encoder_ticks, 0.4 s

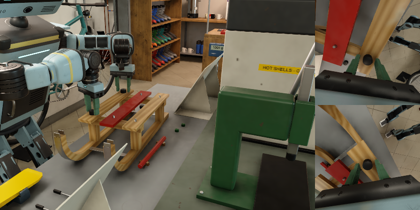R joints 113 18 -88 102 -89 91 -166, 442 -25 981, 0 1 -100, -94 34 1, 43. L joints 105 56 -79 119 89 -96 166, 428 254 982, 0 0 -100, -97 -23 0, 43. Torso joints 442. Base. Camera 1095 -904 1436, -36 85 -38, 92 39 1
3329,2257,1044,3205,1032,3087,154,43,3247,2687,1145,3406,3060,955,3935,43,442,0,0,2048

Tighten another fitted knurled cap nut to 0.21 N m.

3328,2257,1043,3205,1031,3086,342,21,3254,2688,1134,3405,3061,962,3737,21,443,0,0,2048
